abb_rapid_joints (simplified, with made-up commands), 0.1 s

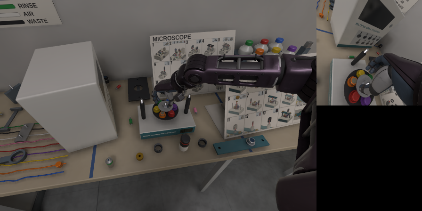R joints 100 52 -108 111 80 -43 20, 501 -115 151, -1 0 -100, 72 69 0, 37, tips 13 14 104, 20 64 105, 5 64 105, -8 34 56, -18 33 50. Torso joints 643. Base. Head -12 48. Camera 128 -19 563, 65 -14 -74, -21 -98 0
MoveAbsJ [99.9,52.3,-108.1,111.2,79.8,-43.1,20.5], v10, fine, tool0;
g_MoveTo 37.4;
Set_thumb [12.7,14.3,104.4];
Set_index [20.2,64.5,105.2];
Set_middle [5.4,64.2,104.9];
Set_ring [-8.1,33.9,55.6];
Set_little [-18.1,33.3,49.6];
Set_torso [643.3];
Set_base [0.0,0.0,0.0];
Set_head [-11.9,47.9];

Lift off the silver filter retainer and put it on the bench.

MoveAbsJ [100.4,52.5,-107.2,107.5,83.2,-43.9,16.9], v150, fine, tool0;
g_MoveTo 37.6;
Set_thumb [12.8,14.4,104.4];
Set_index [20.2,65.0,105.3];
Set_middle [5.4,65.0,104.9];
Set_ring [-8.1,34.0,55.8];
Set_little [-18.1,33.3,49.3];
Set_base [0.0,-0.1,0.0];
